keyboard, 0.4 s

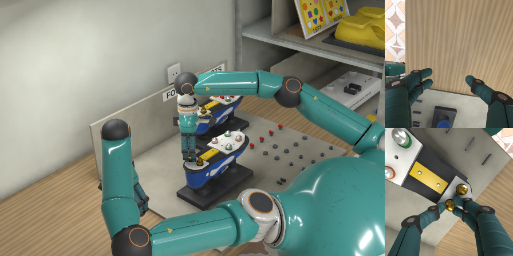R -52 906 1397, 0 100 -4, -10 -4 -99, 12, tips 0 -15 146, 12 15 147, -12 14 147. L -219 899 1138, 1 100 1, -82 0 58, 62, tips 0 40 145, 12 -39 146, -12 -39 147. Base. Camera 1076, -3 50 86, 100 5 0

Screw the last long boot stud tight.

R> e1 x12 thumb 0 13 -7 index 0 -11 -5 middle 0 -9 -5
